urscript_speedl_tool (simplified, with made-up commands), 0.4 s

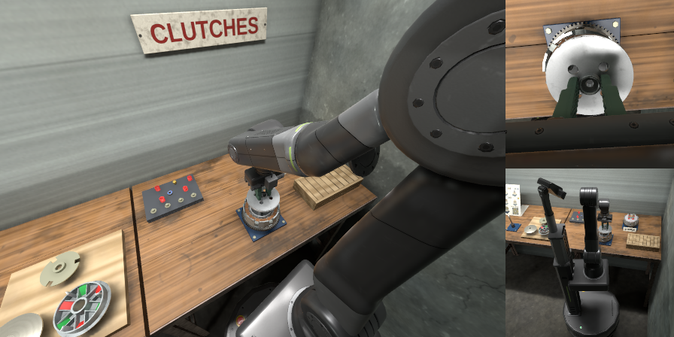R 36 492 376, 0 100 1, 88 0 48, 26. Base. Head 50 45. Camera 1476, 0 71 71, 100 0 0

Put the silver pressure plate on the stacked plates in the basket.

speedl(in_tool([-0.012, -0.019, 0.012, 0.00, 0.00, 0.00]), a=5)
rq_move(255)
set_base([0.000, 0.000, 0.000])
set_head([0.00, 0.00])
